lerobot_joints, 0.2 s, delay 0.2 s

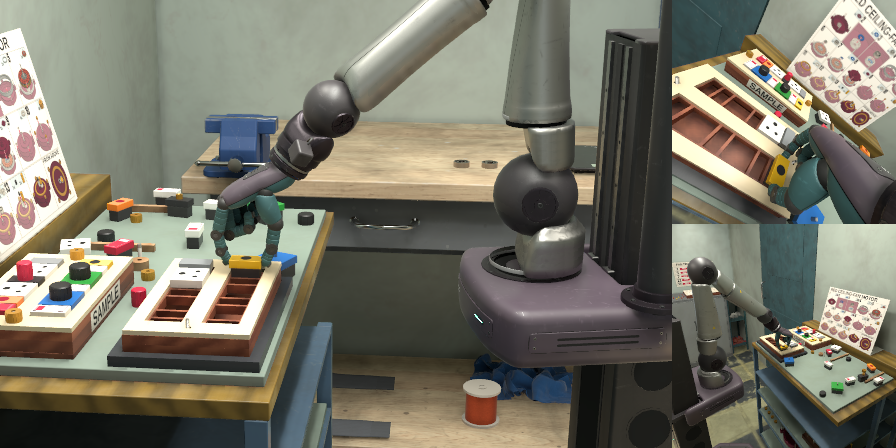R joints 10 3 10 127 -31 15 39, 461 -15 77, 1 0 -100, 98 -22 1, 24, tips 16 20 124, 15 73 125, 7 45 63, -10 43 56, -22 42 51. Torso joints 623. Base. Camera 509 1387 547, -12 -95 -29, -99 12 0
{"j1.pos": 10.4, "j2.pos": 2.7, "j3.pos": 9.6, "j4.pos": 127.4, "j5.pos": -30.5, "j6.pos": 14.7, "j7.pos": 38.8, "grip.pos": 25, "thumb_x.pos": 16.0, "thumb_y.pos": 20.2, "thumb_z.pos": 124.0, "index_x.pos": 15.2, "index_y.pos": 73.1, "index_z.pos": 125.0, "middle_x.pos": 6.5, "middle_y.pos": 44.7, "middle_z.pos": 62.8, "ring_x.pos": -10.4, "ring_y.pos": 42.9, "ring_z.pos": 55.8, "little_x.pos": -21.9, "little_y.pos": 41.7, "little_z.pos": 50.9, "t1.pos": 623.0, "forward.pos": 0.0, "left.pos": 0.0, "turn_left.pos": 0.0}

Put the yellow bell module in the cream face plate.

{"j1.pos": 9.8, "j2.pos": 3.8, "j3.pos": 9.0, "j4.pos": 127.8, "j5.pos": -33.9, "j6.pos": 13.5, "j7.pos": 42.2, "grip.pos": 9, "thumb_x.pos": 16.7, "thumb_y.pos": 34.6, "thumb_z.pos": 121.0, "index_x.pos": 16.5, "index_y.pos": 58.0, "index_z.pos": 122.0, "middle_x.pos": 6.5, "middle_y.pos": 44.7, "middle_z.pos": 62.7, "ring_x.pos": -10.6, "ring_y.pos": 43.2, "ring_z.pos": 55.3, "little_x.pos": -21.1, "little_y.pos": 40.8, "little_z.pos": 51.7, "t1.pos": 622.7, "forward.pos": -0.1, "left.pos": -0.1, "turn_left.pos": 0.0}
